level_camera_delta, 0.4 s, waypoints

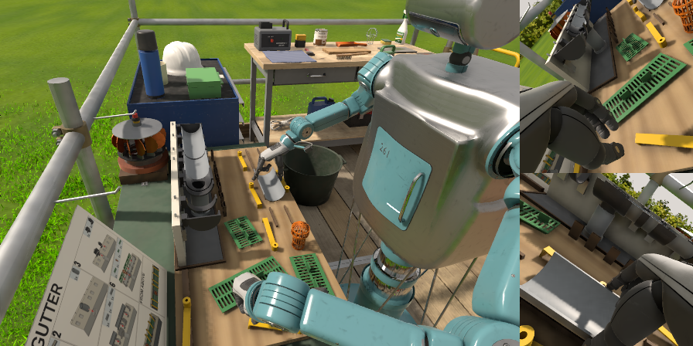R 50 657 928, -12 97 -21, -96 -17 -24, 62, tips 15 -7 124, 15 97 126, 6 43 74. L 2 600 359, 0 100 2, 56 1 -83, 16, tips 15 -31 124, 24 -63 125, 6 -62 125. Base. Camera 1456, 2 57 82, 100 -4 0

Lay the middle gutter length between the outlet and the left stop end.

R500502501500500500493t500505500i500500499m500500499 L500500500500500500499t500500500i500500500m500500500 B500500500
